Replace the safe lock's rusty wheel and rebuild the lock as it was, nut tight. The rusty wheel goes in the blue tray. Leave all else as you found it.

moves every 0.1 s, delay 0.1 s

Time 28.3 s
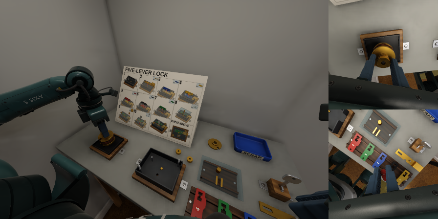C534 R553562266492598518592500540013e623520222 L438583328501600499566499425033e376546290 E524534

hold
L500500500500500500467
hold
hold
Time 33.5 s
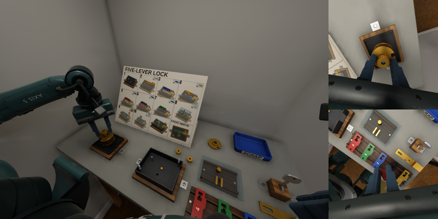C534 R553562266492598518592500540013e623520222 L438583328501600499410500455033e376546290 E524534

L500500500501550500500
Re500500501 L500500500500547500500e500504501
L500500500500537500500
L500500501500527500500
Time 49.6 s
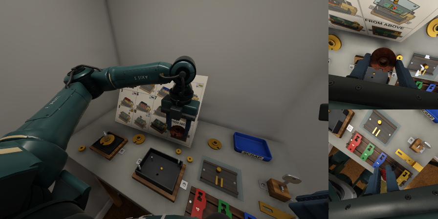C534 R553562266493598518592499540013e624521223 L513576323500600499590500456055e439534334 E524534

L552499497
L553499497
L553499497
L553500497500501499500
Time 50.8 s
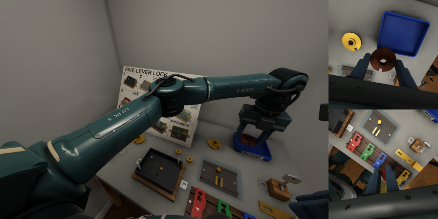C534 R553562266492598518592500540013e623521223 L575583318501600499590499456055e500535313 E524534

hold
hold
L509505505501500498500
L518512509502500495500
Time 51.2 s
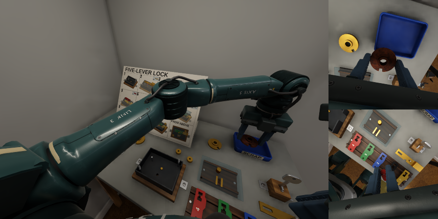C534 R553562266492598518592500540013e624521223 L576584318501600499590499456055e501536312 E524534

L521520509502500494500
L518524508503500495500
L511523505502500497500
L504520502
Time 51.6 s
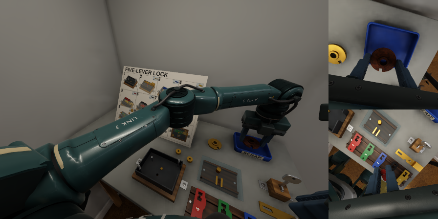C534 R553562266492598518592500540013e624521223 L584592321508600503589494456055e505540308 E524534

L501514500
L500511499500500500510
hold
hold
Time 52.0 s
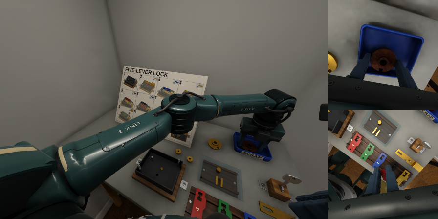C534 R553562266492598518592500540013e624521223 L585599322509600503589493456058e506544307 E524534

hold
hold
hold
L500489500
L498477501500499500513
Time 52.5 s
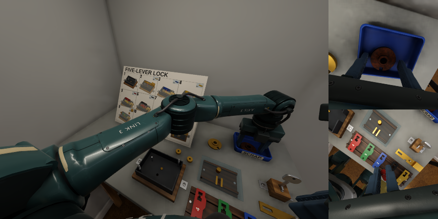C534 R553562266492598518592500540013e624521223 L585599322509600503589493456065e506544308 E524534

L489469503500491500500
L477470506500481500500
L463483510500475500500
L452497512500473500500
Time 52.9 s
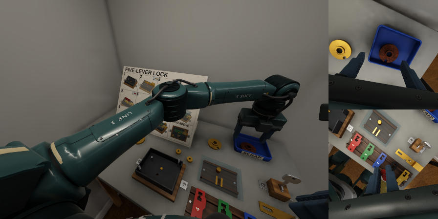C534 R553562266492598518592500540013e624521223 L578587324509599505596493473078e501538313 E524534

L448505513500472500500
L452507512499473500500
L465512509499480501500
L479517505499488501500
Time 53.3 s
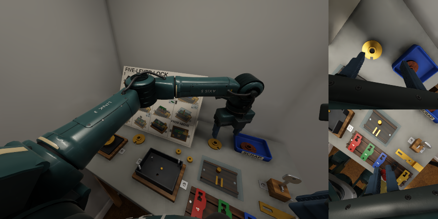C534 R553562266492598518591500540013e624521223 L558589329507599508599493512078e481536327 E524534

L491513502
L497504501
hold
hold
L499513498500500500492
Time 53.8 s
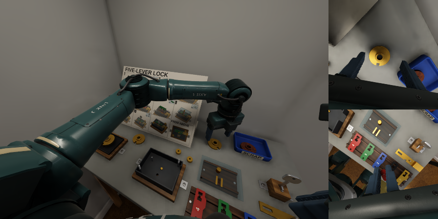C534 R553562266492598518592500540013e624521223 L554593330505600507598493519078e476539329 E524534

L498525496
L498526497
L499517499
L500509500
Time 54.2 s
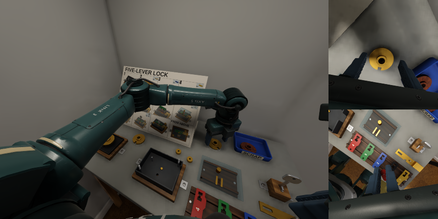C534 R553562266492598518592500540013e624521223 L553600329505600507598493519070e475542329 E524534

L500503500
hold
L500503500500500500460
L500503500500500500460
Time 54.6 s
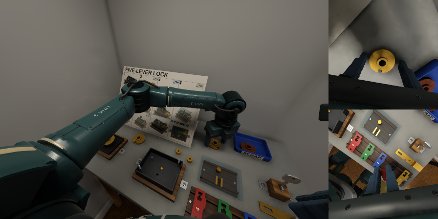C534 R553562266492598518592500540013e624521223 L553602329505600507598494519070e475543330 E524534

L502503500500500499460
L503503501501500498460
L502502500501500499490
L501503500500500499490
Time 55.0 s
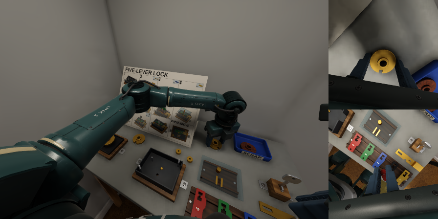C534 R553562266492598518592500540013e624521223 L553602329504600507598494519055e475543330 E524534

L501503500500500499490
hold
hold
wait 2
L501495500
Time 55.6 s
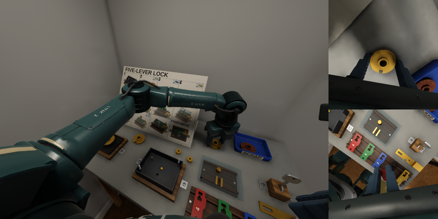C534 R553562266492598518592500540013e624521223 L553602329504600508598494519055e476543329 E524534

L501485500
L500467501500502499500
L497454500500506500500
L488452496500509500500
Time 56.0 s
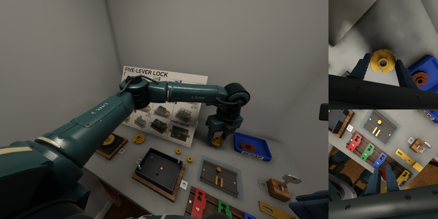C534 R553562266492598518592500540013e624521223 L553593329506600508598493517055e475540329 E524534

L477458491500511500500e478475504
L464472487500511500500
L454486485500511500500
L449494487500511500500
